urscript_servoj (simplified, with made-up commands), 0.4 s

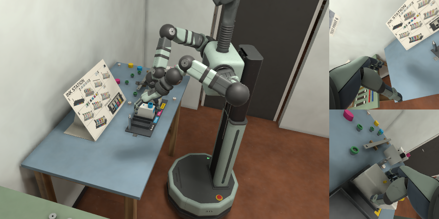R joints 118 -14 38 98 66 -38 109, 399 -121 896, 0 1 -100, -30 -95 0, 54, tips 13 6 105, 18 72 106, 4 72 105, -11 72 102. L joints 165 69 42 115 73 -6 -48, 453 359 1137, 0 0 -100, -100 0 0, 81, tips 13 10 103, 18 -89 104, 3 -89 105, -11 -90 102. Torso joints 758. Base. Camera 510 1336 1864, -11 -80 -59, -99 8 7
right: servoj([2.0548, -0.2397, 0.6609, 1.7182, 1.1462, -0.6577, 1.9009])
right: rq_move(85)
right: set_thumb([0.013, 0.006, 0.105])
right: set_index([0.018, 0.072, 0.106])
right: set_middle([0.004, 0.072, 0.105])
right: set_ring([-0.011, 0.072, 0.102])
left: servoj([2.8758, 1.2006, 0.7364, 2.0155, 1.2809, -0.1114, -0.8363])
left: rq_move(0)
left: set_thumb([0.013, 0.010, 0.103])
left: set_index([0.018, -0.089, 0.104])
left: set_middle([0.003, -0.089, 0.105])
left: set_ring([-0.011, -0.090, 0.102])
set_torso([0.758])
set_base([0.000, 0.000, 0.0000])

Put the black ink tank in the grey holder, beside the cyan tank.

right: servoj([2.1279, -0.2225, 0.6894, 1.7526, 1.1652, -0.7000, 1.8808])
right: rq_move(58)
right: set_thumb([0.013, 0.001, 0.104])
right: set_index([0.018, 0.078, 0.106])
right: set_middle([0.004, 0.078, 0.105])
right: set_ring([-0.011, 0.078, 0.102])
left: servoj([2.8769, 1.2014, 0.7366, 2.0168, 1.2818, -0.1113, -0.8358])
set_base([0.000, 0.000, 0.0003])
